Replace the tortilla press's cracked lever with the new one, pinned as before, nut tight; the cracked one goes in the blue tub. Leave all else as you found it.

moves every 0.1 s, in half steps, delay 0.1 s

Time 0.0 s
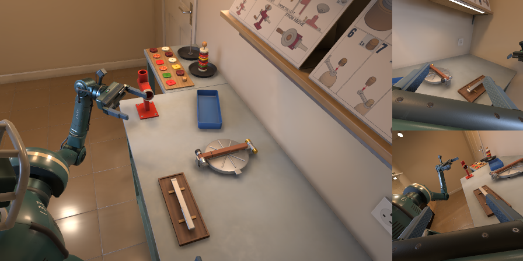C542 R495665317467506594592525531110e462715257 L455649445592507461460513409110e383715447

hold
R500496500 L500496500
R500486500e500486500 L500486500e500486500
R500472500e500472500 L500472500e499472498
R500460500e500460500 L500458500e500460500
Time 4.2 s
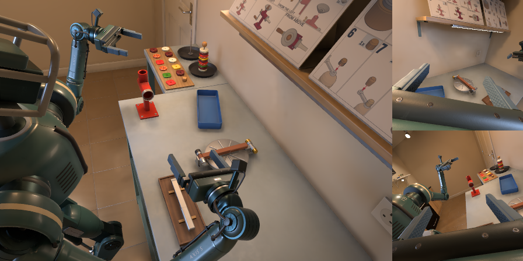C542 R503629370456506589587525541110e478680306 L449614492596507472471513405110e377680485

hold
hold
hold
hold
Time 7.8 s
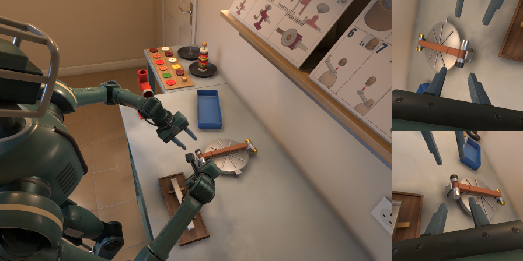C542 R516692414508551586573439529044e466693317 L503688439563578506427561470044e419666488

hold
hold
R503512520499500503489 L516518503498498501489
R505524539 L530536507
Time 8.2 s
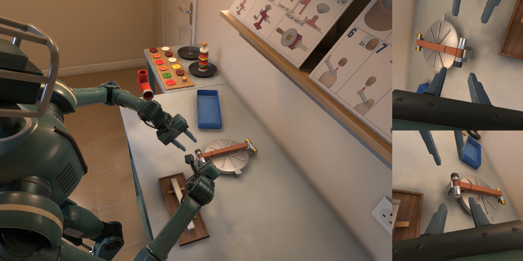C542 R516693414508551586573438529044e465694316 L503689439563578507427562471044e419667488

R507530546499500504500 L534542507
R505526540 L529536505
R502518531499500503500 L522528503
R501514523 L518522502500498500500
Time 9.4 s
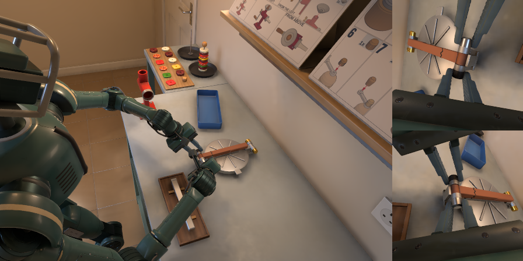C542 R518700426507552585575441530019e466692325 L512700441563578507427562469022e421671484

hold
L500500500494500515500
L500500500489500529500
L500502500486500534500
L499502498486500532500
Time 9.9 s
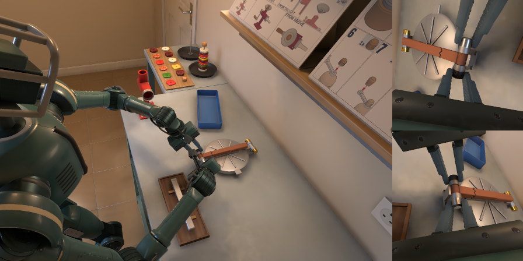C542 R518700426507552585575441530019e466692325 L511700441551586502420549466022e426669483

L497500499486500532500
L497500499486500534500
L497500499486500534500
L497500499486502534500
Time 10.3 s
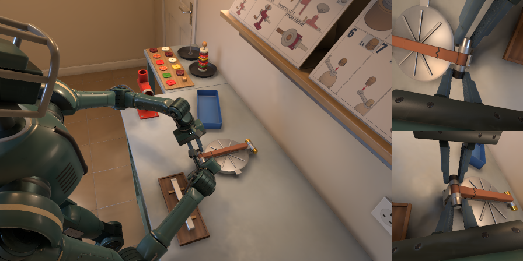C542 R518700426507552585575441530019e466692325 L511700441532595494411528463022e431667480

L499500498486502532500
L499500498487500530510
L499500498492500520506
hold
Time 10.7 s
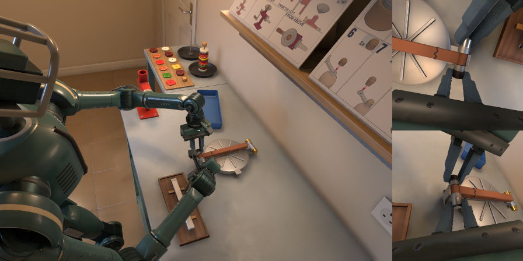C542 R517700426507552585575441530019e466692325 L511700441506598483408499462028e440663475

hold
hold
hold
L501500502504500488500
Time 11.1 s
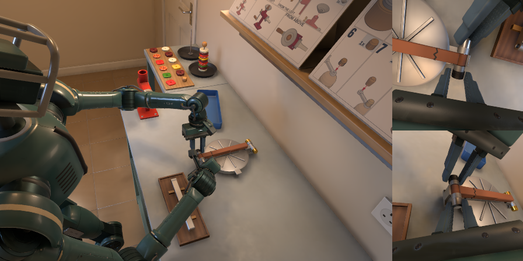C542 R517700426507552585575441530019e466692325 L511700441505598483408498462028e440663475

L501500502509500478500
L501500502512500473500
L503500501511500471500
L503500501511500471500
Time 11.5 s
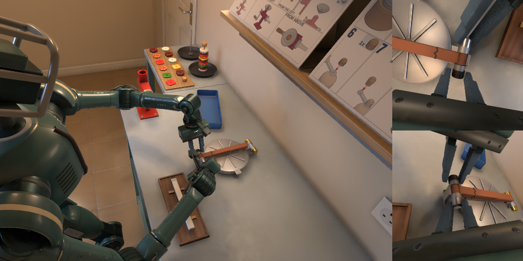C542 R517700426507552585575441530019e466692325 L511700441520597489409515462028e436665478

L500498500510498473496
L495494498507500483500
L492498496
L502524499
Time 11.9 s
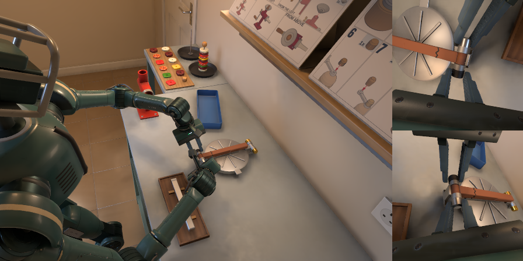C542 R517700426507552585575441530019e466692325 L511699441535593495412531464024e430666482

L511550502
L516544505
L515514506
L501472502
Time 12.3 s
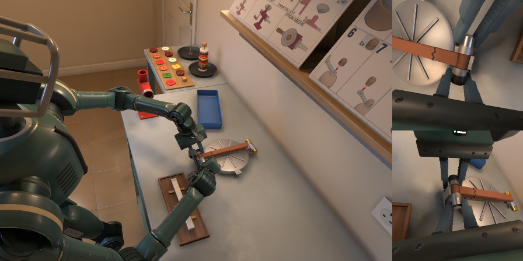C542 R518700426507552585575441530019e466692325 L513706442535594495412531464024e430668480

L490446497
L483456493e499494504
L485488494
L497530499
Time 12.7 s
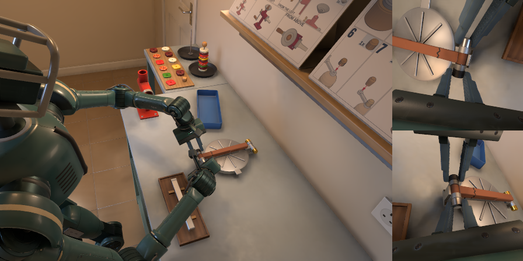C542 R517700425507552585575441530019e466692325 L510699441535593495412531464024e430667481

L510554505
L517544507
L515514506
L503472501
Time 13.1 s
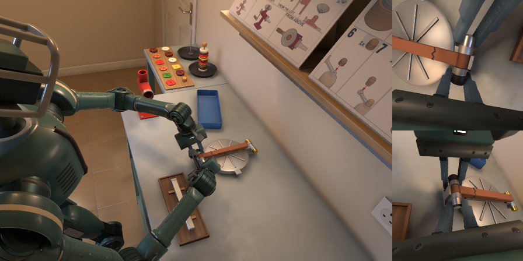C542 R518700426507552585575441530019e466692325 L513706442535594495412531464024e430669480

L488446496
L483454493
L485488494
L498530501
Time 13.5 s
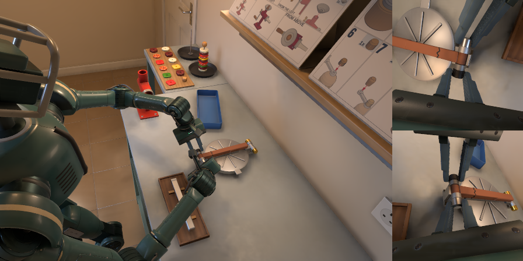C542 R517700426507552585575441530019e466692325 L510699441535593495412531464024e430667481

L510556505
L517544507
L515512506
L502470499
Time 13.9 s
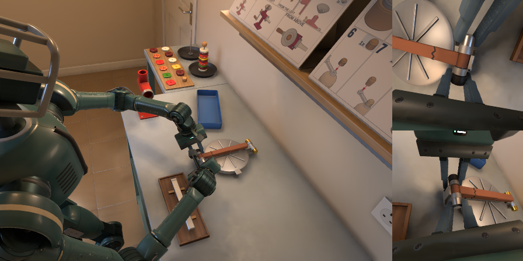C542 R518700426507552585575441530019e466692325 L513706442535594495412531464024e430669480

L490446495
L483456493
L485488494
L498528501
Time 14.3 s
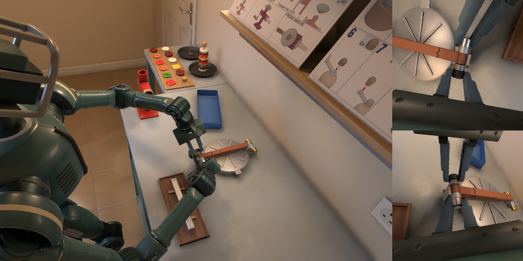C542 R517700426507552585575441530019e466692325 L510699441535593495412531464024e430666482

L510554505
L517544507
L515514506
L502470499
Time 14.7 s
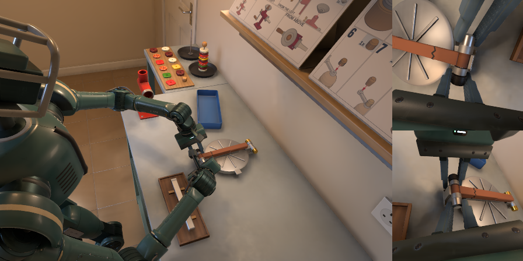C542 R518700426507552585575441530019e466692325 L513706442535594495412531464023e430668481

L490446495
L485456493
L485488494
L498528501
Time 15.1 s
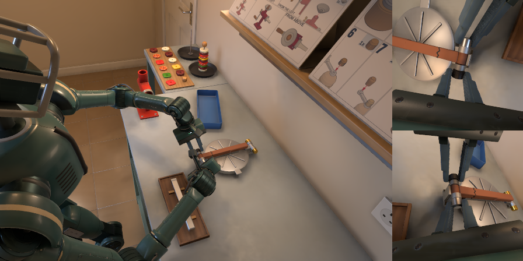C542 R517700426507552585575441530019e466692325 L510699441535593495412531464024e430666482

L510554505
L515544507
L515512506
L503470501
